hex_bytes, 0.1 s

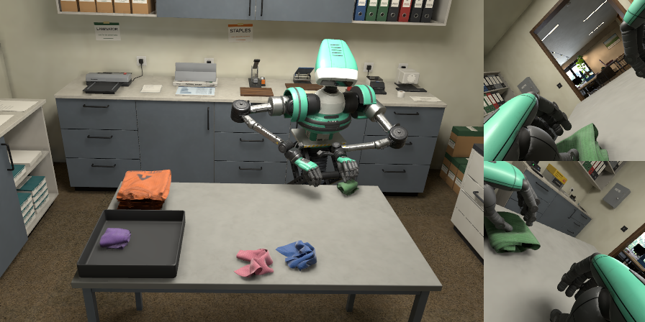R 379 953 1736, 27 94 -22, 73 -35 -58, 26, tips 15 27 124, 21 67 125, 4 67 125, -13 68 121, -27 70 110. L 545 948 1776, 10 70 -71, -10 71 69, 27, tips 15 -26 124, 21 -67 125, 4 -68 125, -13 -68 122, -28 -70 109. Base. Camera 1012, 1 44 90, 100 -3 0

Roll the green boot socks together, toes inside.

800800800800800800BC08008008008008008008008008008008008008008008007FE81180776E80A7FBC9A7E68998248007B28178007E080A8007CF8007FF7CC801800800800
